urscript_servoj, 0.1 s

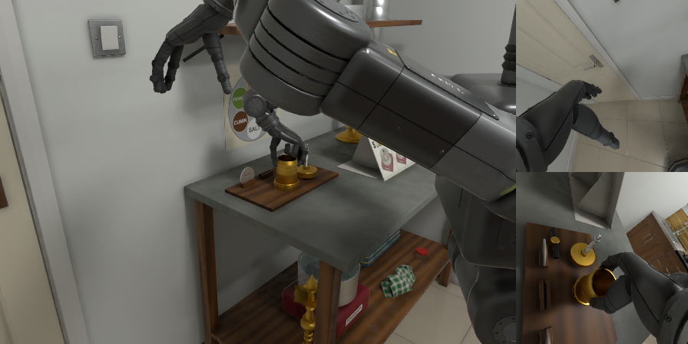R joints 100 49 -116 69 -82 110 -6, 445 -443 96, 0 0 -100, -92 -40 0, 57, tips 15 11 125, 24 83 125, 5 84 125, -10 42 56, -22 42 51. L joints 120 18 -83 80 -100 93 -118, 530 32 410, 0 0 -100, -100 0 0, 96, tips 15 12 123, 21 -106 124, 4 -106 125, -13 -107 122, -28 -104 102. Torso joints 291. Base. Camera 251 674 530, 23 -89 -38, -97 -25 0
servoj([1.7506, 0.8490, -2.0196, 1.2106, -1.4234, 1.9246, -0.0972]) # right
rq_move(102) # right
set_thumb([0.015, 0.011, 0.125]) # right
set_index([0.024, 0.083, 0.125]) # right
set_middle([0.005, 0.084, 0.125]) # right
set_ring([-0.010, 0.042, 0.056]) # right
set_little([-0.022, 0.042, 0.051]) # right
servoj([2.0946, 0.3093, -1.4455, 1.3958, -1.7388, 1.6175, -2.0667]) # left
rq_move(0) # left
set_thumb([0.015, 0.012, 0.123]) # left
set_index([0.021, -0.106, 0.124]) # left
set_middle([0.004, -0.106, 0.125]) # left
set_ring([-0.013, -0.107, 0.122]) # left
set_little([-0.028, -0.104, 0.102]) # left
set_torso([0.291])
set_base([0.000, 0.000, 0.0000])

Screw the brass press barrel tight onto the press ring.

servoj([1.6803, 0.8220, -1.9798, 1.0447, -1.2801, 1.9341, 0.0991]) # right
rq_move(141) # right
set_thumb([0.022, 0.070, 0.100]) # right
set_index([0.021, 0.050, 0.117]) # right
set_middle([0.005, 0.051, 0.114]) # right
set_ring([-0.011, 0.042, 0.056]) # right
set_little([-0.021, 0.042, 0.051]) # right
servoj([2.0950, 0.3048, -1.4459, 1.3872, -1.7385, 1.6174, -2.0710]) # left
set_base([0.000, 0.000, 0.0007])
